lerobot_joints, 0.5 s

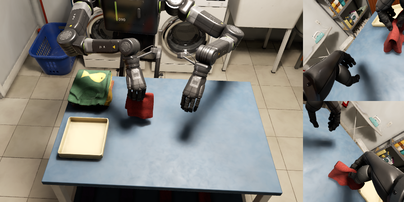R joints 81 3 -75 85 47 -81 54, 514 125 155, 0 0 -100, 91 41 0, 4, tips 15 32 125, 21 52 126, 3 50 126, -13 47 122, -27 48 109. L joints 61 63 -47 100 72 -69 10, 525 331 154, 0 -1 -100, -94 35 -1, 35, tips 15 -22 124, 21 -72 125, 4 -72 125, -13 -73 121, -27 -75 109. Torso joints 286. Base. Camera 1354 268 1034, -68 -8 -73, -13 99 2
{"right_j1.pos": 81.0, "right_j2.pos": 3.0, "right_j3.pos": -74.6, "right_j4.pos": 84.8, "right_j5.pos": 46.7, "right_j6.pos": -81.0, "right_j7.pos": 53.6, "right_grip.pos": 4, "right_thumb_x.pos": 15.4, "right_thumb_y.pos": 32.4, "right_thumb_z.pos": 124.9, "right_index_x.pos": 21.4, "right_index_y.pos": 52.2, "right_index_z.pos": 126.2, "right_middle_x.pos": 3.1, "right_middle_y.pos": 49.7, "right_middle_z.pos": 126.2, "right_ring_x.pos": -13.0, "right_ring_y.pos": 47.4, "right_ring_z.pos": 122.2, "right_little_x.pos": -27.2, "right_little_y.pos": 48.4, "right_little_z.pos": 108.7, "left_j1.pos": 60.5, "left_j2.pos": 62.6, "left_j3.pos": -46.6, "left_j4.pos": 99.9, "left_j5.pos": 71.7, "left_j6.pos": -69.4, "left_j7.pos": 10.0, "left_grip.pos": 36, "left_thumb_x.pos": 15.3, "left_thumb_y.pos": -21.9, "left_thumb_z.pos": 123.8, "left_index_x.pos": 20.9, "left_index_y.pos": -71.9, "left_index_z.pos": 125.2, "left_middle_x.pos": 3.9, "left_middle_y.pos": -71.9, "left_middle_z.pos": 125.1, "left_ring_x.pos": -12.6, "left_ring_y.pos": -72.9, "left_ring_z.pos": 121.3, "left_little_x.pos": -27.2, "left_little_y.pos": -74.8, "left_little_z.pos": 109.1, "t1.pos": 286.4, "forward.pos": 0.0, "left.pos": 0.0, "turn_left.pos": 0.0}

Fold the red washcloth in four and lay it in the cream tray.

{"right_j1.pos": 80.9, "right_j2.pos": 3.1, "right_j3.pos": -74.5, "right_j4.pos": 84.6, "right_j5.pos": 46.7, "right_j6.pos": -80.9, "right_j7.pos": 53.4, "right_grip.pos": 0, "right_thumb_x.pos": 21.7, "right_thumb_y.pos": 81.6, "right_thumb_z.pos": 96.7, "right_index_x.pos": 18.0, "right_index_y.pos": 22.5, "right_index_z.pos": 110.0, "right_middle_x.pos": 5.8, "right_middle_y.pos": 33.9, "right_middle_z.pos": 116.9, "right_ring_x.pos": -12.5, "right_ring_y.pos": 47.4, "right_ring_z.pos": 121.8, "right_little_x.pos": -27.5, "right_little_y.pos": 49.1, "right_little_z.pos": 109.2, "left_j1.pos": 60.7, "left_j2.pos": 62.3, "left_j3.pos": -46.7, "left_j4.pos": 99.7, "left_j5.pos": 71.6, "left_j6.pos": -69.5, "left_j7.pos": 10.0, "left_grip.pos": 36, "left_thumb_x.pos": 15.5, "left_thumb_y.pos": -22.7, "left_thumb_z.pos": 123.9, "left_index_x.pos": 20.9, "left_index_y.pos": -72.1, "left_index_z.pos": 125.2, "left_middle_x.pos": 3.9, "left_middle_y.pos": -72.1, "left_middle_z.pos": 125.2, "left_ring_x.pos": -12.6, "left_ring_y.pos": -73.0, "left_ring_z.pos": 121.2, "left_little_x.pos": -27.2, "left_little_y.pos": -75.0, "left_little_z.pos": 109.0, "t1.pos": 286.3, "forward.pos": 0.2, "left.pos": -0.3, "turn_left.pos": 0.0}
